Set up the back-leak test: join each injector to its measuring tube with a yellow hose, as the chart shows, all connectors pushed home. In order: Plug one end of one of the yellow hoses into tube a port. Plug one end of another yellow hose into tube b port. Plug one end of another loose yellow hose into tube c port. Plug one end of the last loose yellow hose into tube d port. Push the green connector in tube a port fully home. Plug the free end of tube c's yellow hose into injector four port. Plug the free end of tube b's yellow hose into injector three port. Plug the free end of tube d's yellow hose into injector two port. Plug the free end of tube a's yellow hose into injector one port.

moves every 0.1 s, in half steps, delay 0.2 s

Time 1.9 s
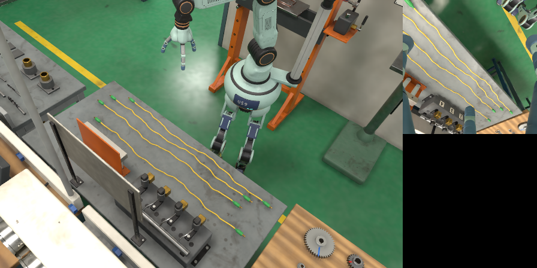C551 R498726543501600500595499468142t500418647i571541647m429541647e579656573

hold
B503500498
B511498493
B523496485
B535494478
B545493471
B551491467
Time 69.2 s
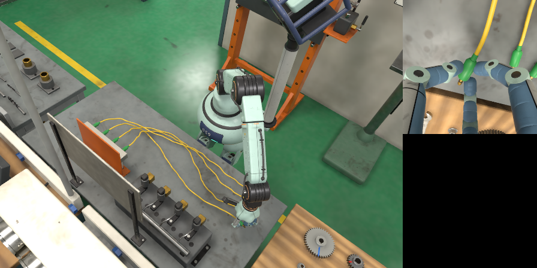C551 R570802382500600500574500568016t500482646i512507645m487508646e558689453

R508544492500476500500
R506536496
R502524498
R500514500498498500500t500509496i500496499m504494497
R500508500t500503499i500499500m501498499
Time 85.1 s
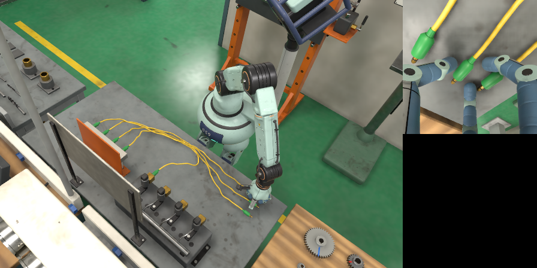C551 R588812412500600500549500587038t500473646i523513646m477513646e567680461

Rt500506500i496498500m504497500
R500504500t500512500i491495500m510494500
Rt500505500i496498500m504498500
Rt500505500i496498500m504498500
Rt500505500i496498500m504498500
Rt500504500
R502502500t500499500i499499500
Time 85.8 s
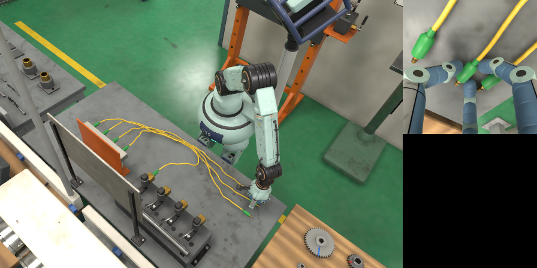C551 R587812412500600500549500587022t500482647i517510646m483510646e567680461

R502496500t500505498i496497498m504497498
R500488500500502500500t500510496i489494495m510494495
R498476502500510500500t500514494i486491492m513492492
R498468504500518500500t500510495i489493494m510493494
R496466504500528500500i491493495
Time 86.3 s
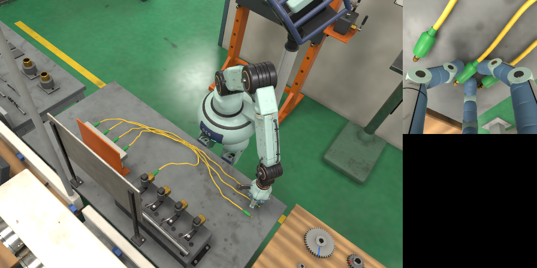C551 R587809412500600500552500585014t500485646i513509645m489509645e566679463

R494468504500534500500
R492470506500534500500t500510496i491493495
R492472506500532498500
R494478506502522498500t500512495i490492494m508492495
R496484504502512500500t500511495i491493495m507493496
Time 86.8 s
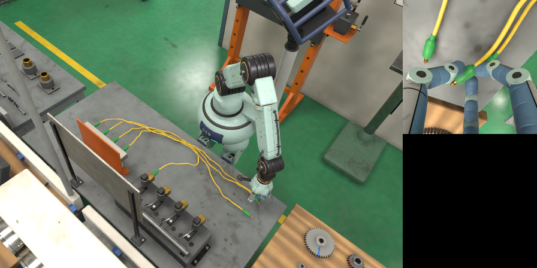C551 R586800414500600499574500567013t500484647i512509645m491508644e564673469

R498492502500506500500t500510495i492494495m506494496
hold
hold
R480496501500504502500
R458492506500512502500
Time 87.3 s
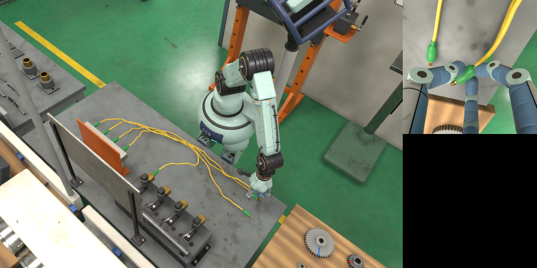C551 R585798414501600500578500562013t500485646i511509645m490509644e563672470

R429486511500528500500
R407480513500540500500
R397478513500550500500
R401478513500554500500t500511495i491492495m508492495
R401480513500556500500t500510495i492493495
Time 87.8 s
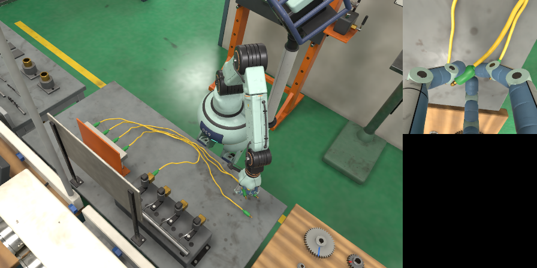C551 R566794417500600499593500537013t500485646i511509645m490509644e554668476

R403480513500556502500t500512495i490492495m509492495
R401478513500558502500t500513494i489491493m510491493
R397478513500556500500i488491493m511490493
R391480511500550500500t500514493
R386482506502542502500t500512494i491492494m509491494
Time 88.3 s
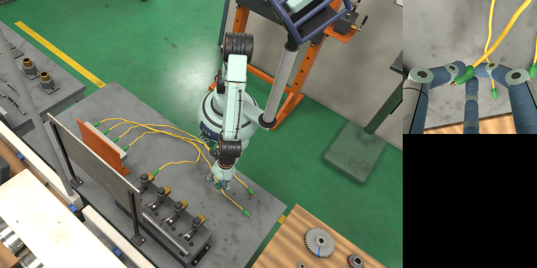C551 R538788421500600499599499484012t500485647i510508645m491509644e544664483

R388484499502524502500t500510495i492493495m507492495
R392488493i493494496m507493496
R411494486500502502500
R433500483t500511495i492493495
R455502486t500510496i493494496
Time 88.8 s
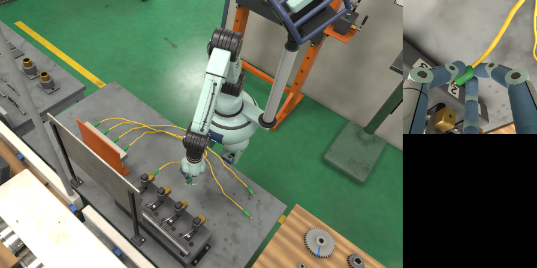C551 R510785420500600499593499464012t500485647i511508645m490509645e534666483

R473502489
R488500493t500511495i492493495m508492495
Rt500512494i490492494m509491494
Rt500514493i488491492m511490493
Rm512490492
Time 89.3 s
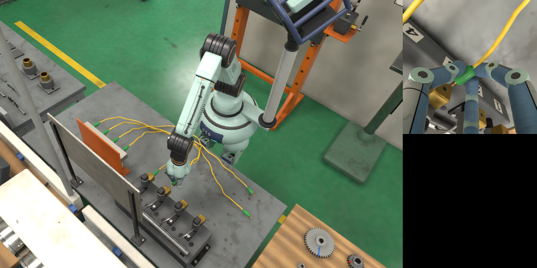C551 R503785417500600499593500464012t500485647i511508645m491509645e531669481

Ri488491492
R496502498498504502500
R492502492494508506500
R491500490496508504500
R492500490498504502500
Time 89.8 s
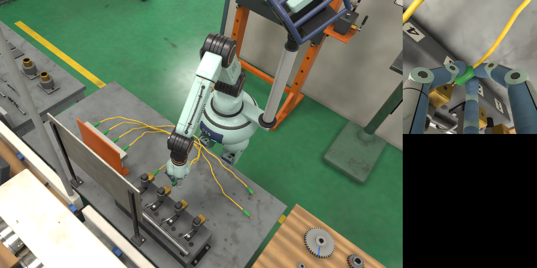C551 R502785416497600497592501461011t500485647i510508645m491509645e531669481

R491500490
R492500492
R494500494
hold
hold
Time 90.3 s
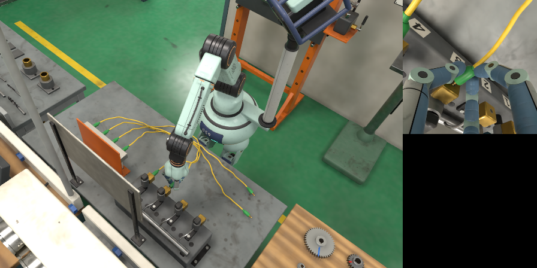C551 R500785414497600496591502459011t500485647i510508645m492509644e530670480

R494500492
R489500485t500519490i483488488m516487488
R485500481t500520489i481487487m517486487
R485500479
R485500479
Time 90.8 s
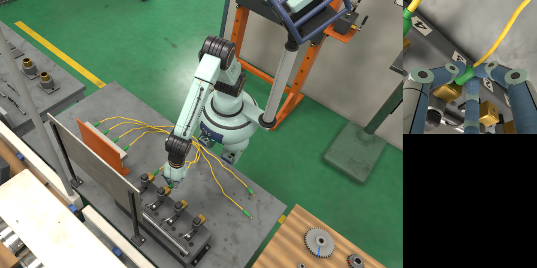C551 R499785413497600497591502459010t500486647i511508645m493509644e530671478

R487500481
hold
R489500483
R494500490
R500500496
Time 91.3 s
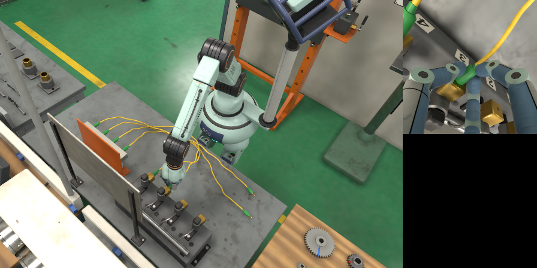C551 R498785412497600497591501459011t500486646i512508645m495510643e529672477

R502500500
R502500500
R502500500
hold
hold
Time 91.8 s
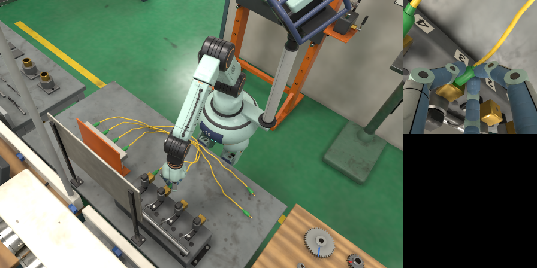C551 R498785413497600496591502459010t500486647i510508645m494509644e530671478

hold
R502500500m516487488
R502500502t500513493i488491492m509491493
R506498506t500500498i502499499m496499500
R511496513t500495500i508502502m490502503
R517490521t500488500i516507502m483506503
R523482525t500488500i519507504m483505503
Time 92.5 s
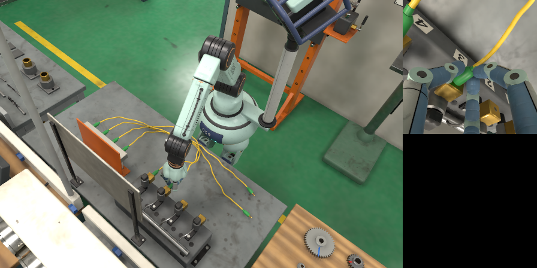C551 R500785413496600496591502459013t500482646i508508644m490509644e530670479

R529480521t500492500i516506502m490503501
R539482516500498500500t500498500i504502500m497500500
R567486515502488500500t500501500i499500500
R591494516502476498500
R605504515502460498500i498499500
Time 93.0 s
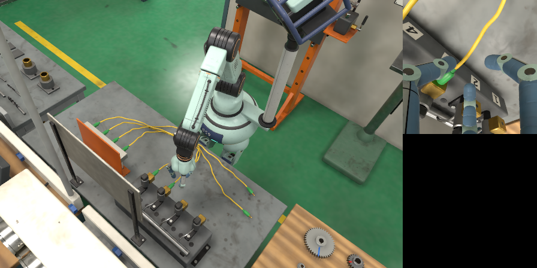C551 R513780419496600496594502465040t500472647i525514647m476514647e536664486

R608512511502450500500
R604516509504444500500
R598518507504444498500
R592520506504444498500
R588520506502444498500
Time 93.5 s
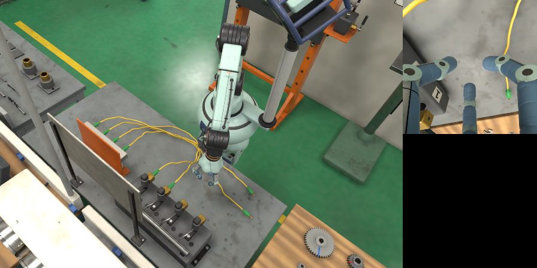C551 R541784422498600497599503513039t500473647i524514647m476513647e545662488

R588520506502444498500
R590522506502444498500
R594526507502444498500
R598528507502444498500
R600534507502450498500
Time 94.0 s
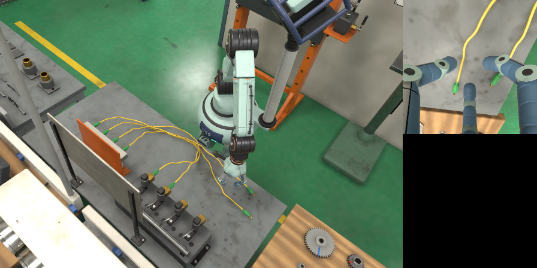C551 R563789424499600499582502558039t500473647i524514647m476513647e552663483

R596538507502458498500
R578540506502474498500
R558538503500488498500
R536532502
R518520501
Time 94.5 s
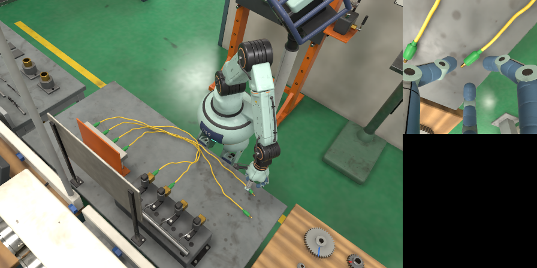C551 R586799425499600500559500581039t500473647i524514647m476513647e563669475

R506510502
hold
hold
hold
R496508504500510500500
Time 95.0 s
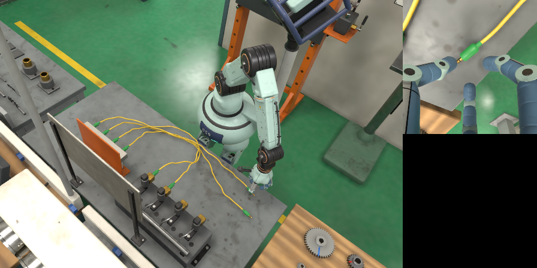C551 R588802426500600500559500581039t500473647i524514647m476513647e565670473

R494518508500520500500
R494526508500526500500
R494530506500526500500
R496532504500516500500
R498528502500506500500
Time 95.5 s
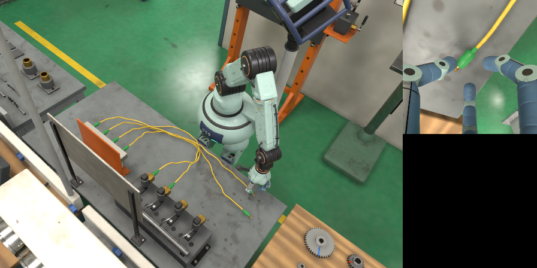C551 R587808427500600500573500568039t500473647i524514647m476513647e565672470

R500520502
R500512500
R500506500
hold
hold
